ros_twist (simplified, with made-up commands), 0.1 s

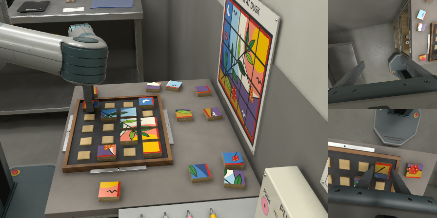R 404 -108 30, 0 0 -100, 0 100 0, 57. L 527 343 311, 0 0 -100, 0 -100 0, 128. Base. Camera 569 -1169 673, 8 84 -54, 100 -10 0

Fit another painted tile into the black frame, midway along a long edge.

right_twist: {linear: {x: -0.012, y: 0.104, z: 0.065}, angular: {x: 0.00, y: 0.00, z: 0.08}}
right_gripper: {position: 0.064}
left_twist: {linear: {x: 0.000, y: 0.000, z: 0.000}, angular: {x: 0.00, y: 0.00, z: 0.00}}
left_gripper: {position: 0.128}
cmd_vel: {linear: {x: 0.000, y: 0.000}, angular: {z: 0.00}}
